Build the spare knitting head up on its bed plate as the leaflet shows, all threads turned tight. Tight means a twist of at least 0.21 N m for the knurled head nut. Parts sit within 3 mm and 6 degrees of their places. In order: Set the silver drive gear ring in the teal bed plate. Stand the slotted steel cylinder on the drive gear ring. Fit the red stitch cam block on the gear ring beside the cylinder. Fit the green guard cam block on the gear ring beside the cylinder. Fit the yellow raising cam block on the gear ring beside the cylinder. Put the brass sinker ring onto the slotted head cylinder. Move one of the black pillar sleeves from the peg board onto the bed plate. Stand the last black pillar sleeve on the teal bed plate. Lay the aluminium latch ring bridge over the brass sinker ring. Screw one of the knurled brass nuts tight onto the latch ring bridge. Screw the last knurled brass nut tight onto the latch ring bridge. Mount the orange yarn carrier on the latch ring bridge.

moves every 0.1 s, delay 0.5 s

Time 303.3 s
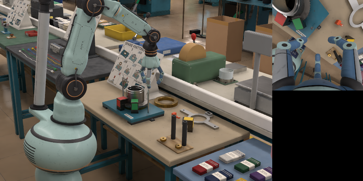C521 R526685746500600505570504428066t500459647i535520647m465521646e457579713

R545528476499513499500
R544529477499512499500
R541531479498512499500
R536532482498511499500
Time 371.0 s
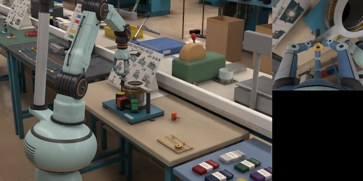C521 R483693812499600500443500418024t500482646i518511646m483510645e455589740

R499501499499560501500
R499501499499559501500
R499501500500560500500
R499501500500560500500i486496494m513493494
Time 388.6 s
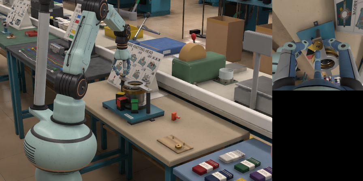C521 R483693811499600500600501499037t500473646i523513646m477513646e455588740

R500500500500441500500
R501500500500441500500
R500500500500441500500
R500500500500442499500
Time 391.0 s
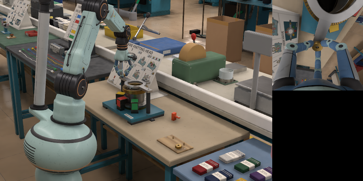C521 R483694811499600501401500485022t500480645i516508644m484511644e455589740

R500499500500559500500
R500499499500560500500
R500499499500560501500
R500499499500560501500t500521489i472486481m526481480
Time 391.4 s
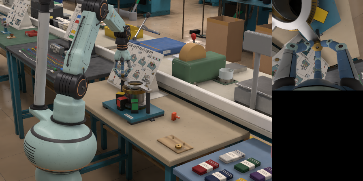C521 R483694811499600501426499568022t500480644i516508644m484511644e455589740

R500499499500559500500
R500499499500559500500
R500499499500560501500
R500498499500559501500
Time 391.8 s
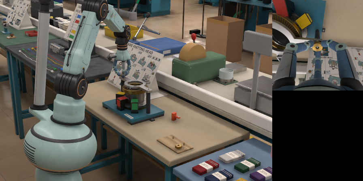C521 R483694811500600500518500598022t500480644i516509644m484511644e455589741

R499498499500559500500i472487482m525481481
R499499499500560500500
R499499499500560500500
R499498499500559501500
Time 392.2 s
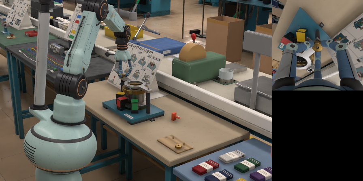C521 R483694811499600500588500547022t500480645i516509644m484511644e455589741

R499498500500560501500
R499499500500559500500
R499498500500559500500t500520490i474487483m525481482
R499498500500559500500
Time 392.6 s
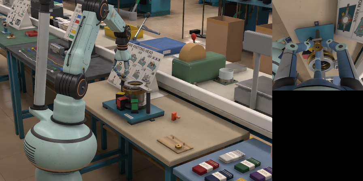C521 R483694811500600500592500461022t500480645i516509645m484510645e455589741

R499498500500546500500
R499498501500523500500m525482482
Rt500520490i475488484m524482483
hold
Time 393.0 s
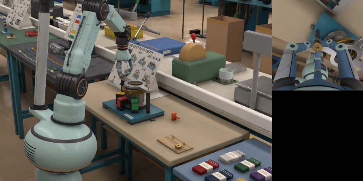C521 R483694811499600500537500407022t500480645i516509645m484510645e455589740

Rt500519490
Rt500510496i487494494m513490493
R499497501t500500501i500499500m501500500
R499496501500487500500t500498500i502501500m498501500
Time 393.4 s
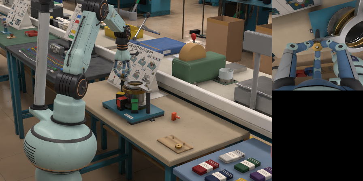C521 R483694811499600500484500401023t500480645i516509645m483510645e455589740

R499496500500465500500t500496499i503502499m497502499
R500497500500450500500t500497499i502501499m497501499
R500500500500445500500t500498500m498501500
R500501500500445500500
R500500500500446500500t500498501i503502501m498501501
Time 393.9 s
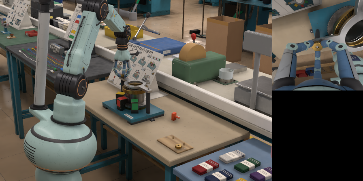C521 R483694811499600500492500400027t500478646i518511646m482511646e455589740

R500500500501445500500t500498501i504502501m497502501
R500500500501446500500t500498501
R500500499500446500500t500498501m498501501
R500500500500445500500i502501501m498501501
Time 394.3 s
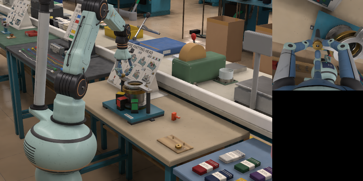C521 R483693811499600500557500418032t500475645i520512645m479512645e455589740

R500500500500445500500
R500500500500446499500
R500500500500446499500
R500500500500445500500
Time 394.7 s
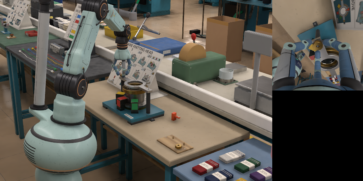C521 R483693811499600501599501486037t500473646i523513646m477513646e455588740

R500500500500445500500
R500500500500445500500
R500500500500446500500
R500500500500446500500
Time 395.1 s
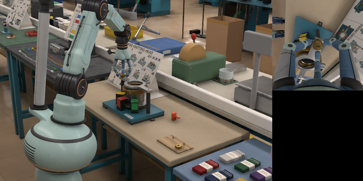C521 R483693811500600500577500563040t500472647i524514646m476514647e455588740

R500500500500445500500
R500500500500445499500
R500500500500446499500
R500500500500446500500
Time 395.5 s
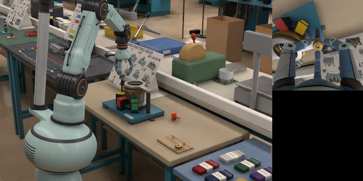C521 R483693811499600500505500600040t500472647i524514647m476514647e455588740

R500501500500446500500t500503499i497498499m503498499
R500502500500446500500t500508497i490495496m510494496
R500502500500457500500t500503499i496498499m504498499
R500502500500479500500t500507498i491495497m509495497
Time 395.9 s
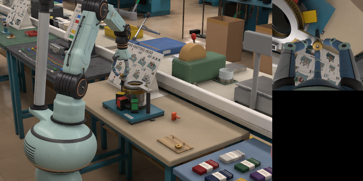C521 R483693811500600500430500571040t500472647i524514647m476514647e455588740

R500502500t500501502i500500502m497502502
Rt500499502i504502502
Rt500506497i492495496m510495496
Rt500515492i481489489m521488488
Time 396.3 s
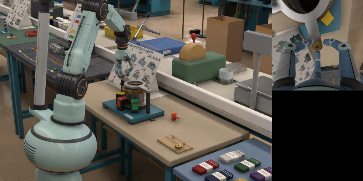C521 R483693811499600500400499499029t500477645i519511644m481511645e455589740

R500500500501513500500t500521489i474485484m527485484
R500499500501536500500i476486486m524485485
R500499500500552500500t500517492i479489488m520486488
R500499500499557500500t500518492m521485487
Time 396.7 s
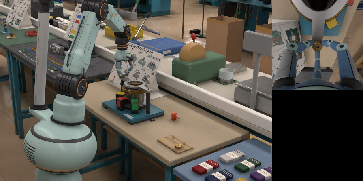C521 R483694811499600500401499489030t500478647i519511646m479512646e455589741

R500499500500558500500t500520490i476487485m525484484
R500499500500558501500t500523487i473485481m528482480
R501499500500558501500t500524487i472484480m529481479
R501499500500557500500
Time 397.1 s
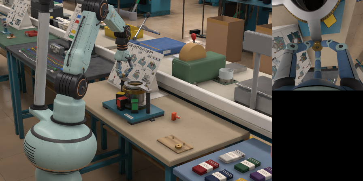C521 R483694811499600501403499524023t500480645i516509644m483511645e455589740

R500499500500558500500
R500499499500558501500
R500499499500557501500
R500499499500558500500
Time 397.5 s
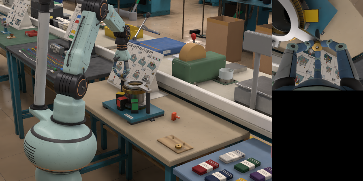C521 R483694811499600500466499594022t500480645i516509644m484511645e455589741

R500499499500558500500m528480479
R500499499500558501500
R500499499500557501500
R499499499500557500500
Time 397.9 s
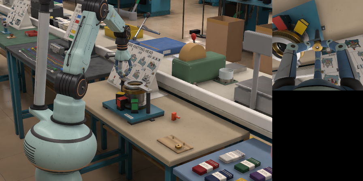C521 R483694811499600500541500591022t500481645i516509644m484511645e455589740

R499499499500545500500i470486480m527479479
R499499500500522500500
Ri468488479m524476479
hold
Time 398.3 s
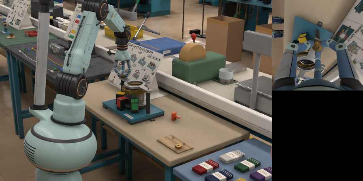C521 R483694811499600501596501528022t500480645i516508645m484511645e455589741

hold
R499499500500513501500
R499499500500525501500
R499499500500530500500i467489479m525476479
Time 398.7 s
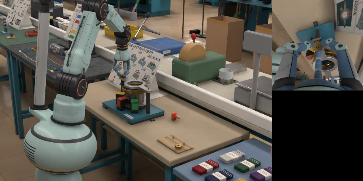C521 R483694811500600500597500476022t500480645i518507645m485512645e455589740

R499499500500528500500
R500499500500518500500i466491478m525478479
hold
hold
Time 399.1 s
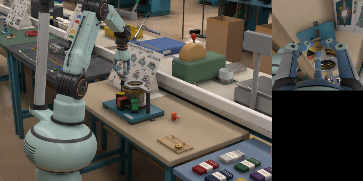C521 R483694811499600500593501464023t500480645i518507645m485511645e455589740

Rt501522487i465492477
Rt500517491i473490483m520483485
Rt500506497i490498496m507494496
Rt500499500i501501500m499500500
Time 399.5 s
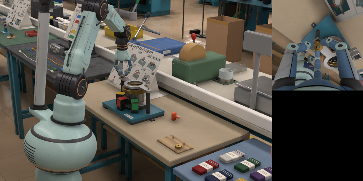C521 R483694811500600500577501437022t500481645i519506645m484509645e455589740

Rt500497500i502502500m497501500
Rt500496500i503503500m496502500
Rt500493501i504506501m493503501
Ri504506501m494503501
Ri502505501
hold
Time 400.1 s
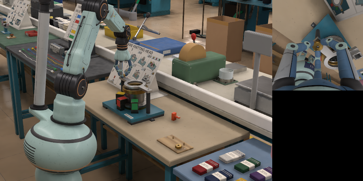C521 R483694811500600500577501437026t500479645i521506646m483511645e455589740

hold
R500489500
R501479497500499500500t500496500i503502500m497502500
R508479483500493500500
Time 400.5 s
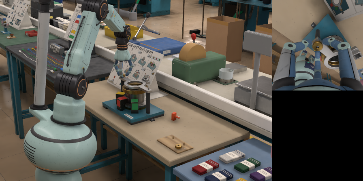C521 R483694811499600500577501436040t500472646i525513646m476514646e455589740

R516484468500487500500
R521489457500483500500i501501500
R524492451499480500500
R525495448499478500500
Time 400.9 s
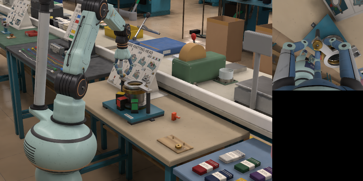C521 R483690811500600501577501437042t500471646i525514647m475514646e454587738

R525497448499478500500
R525499448499479500500
R525501448499479499500
R525502448499478499500
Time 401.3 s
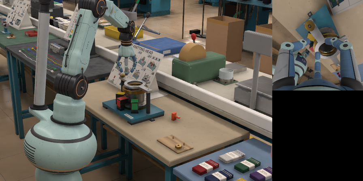C521 R492684793499600501591501457048t500468646i528516647m473516646e453582726

R526504447499478500500
R526507448499479500500
R526508448499479499500
R526509448499478499500
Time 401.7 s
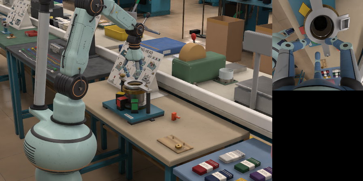C521 R503684771499600501599501489048t500468646i528516647m473516646e450578716

R525512448499478499500
R525514449499479499500
R525515450499480500500
R525517449499479500500
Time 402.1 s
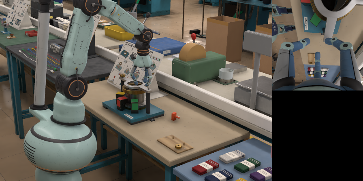C521 R514686748499600501598501521048t500468646i528516647m473516646e450577711

R526518450499479499500
R525519450499480499500
R525521450499480499500
R524523451499480499500
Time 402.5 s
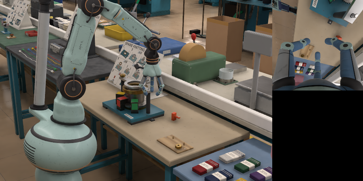C521 R526692723499600501584500555048t500468646i528516647m473516646e456578709

R524525452499480499500
R523527453499481499500
R522529455499481500500
R521532458499482500500
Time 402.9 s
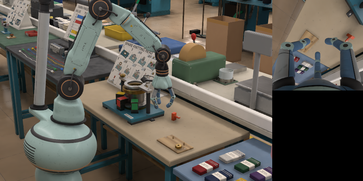C521 R535700704499600501566500575048t500468646i528516647m473516646e468583705

R519534464499485499500
R512530476499490499500
R506523488499495499500
R503513496
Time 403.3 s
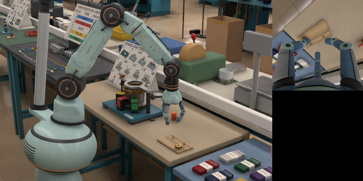C521 R545711683499600501541499591048t500468646i528516647m473516646e482590697

R501504499
hold
hold
hold
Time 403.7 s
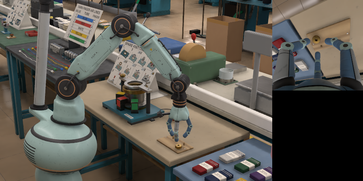C521 R550723672499600501526500597048t500468646i528516647m473516646e493599691

R500510501
R500518501t500501500i499500500
R501521500t500506498i492496497m507496498
R500518500t500503500i498499500m502499500
R500511500t500507498i490494497m510494497
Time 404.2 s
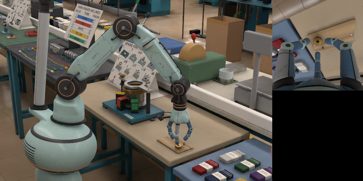C521 R551724672499600500526500597048t500468646i528516647m473516646e493599691

Rt500498501i502501501m499501501
Rt500505499i492496498m507496498
Rt500501502i499500502m501500502
Rt500502501
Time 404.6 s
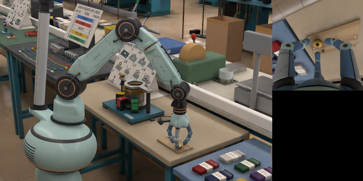C521 R551732672499600500526500597041t500471645i524514645m476514645e497604690

Rt500503501i499499502m497502502
Rt500505500
Rt500502499i497498499m503498499
Rt500509496i487492493m515491494
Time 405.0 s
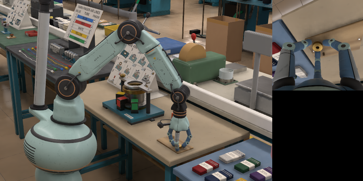C521 R551733672499600500526500597032t500474645i519511645m480512645e498604690

Rt500511495i485491492m517490492
Rt500509496i488493494m513493494
Rt500511495i486493493m514492493
hold
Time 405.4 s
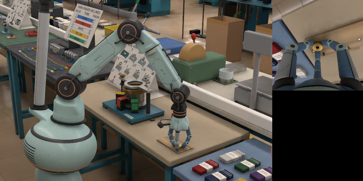C521 R551733672499600500526500597029t500478646i518511647m479513647e498604690

Ri486492493m515491493
R500498501t500512495m516491492
R499489502500499500500i486491492m516490492
R498478505500496500500i485491492
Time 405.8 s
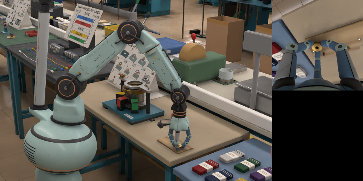C521 R551733672499600500526500597024t500479645i516509645m482510646e498604690

R494468516500488500500
R489463529500479500500
R485465540500472500500t500514494i484490491m518489490
R484468545500468500500
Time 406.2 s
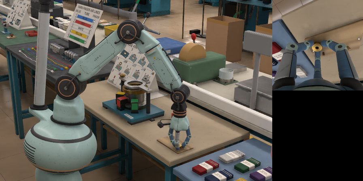C521 R551731673500600500525500597024t500479645i516509646m482510646e497603691

R483472547500466501500
R482473549500465501500
R482475549501465501500
R482475550501465500500
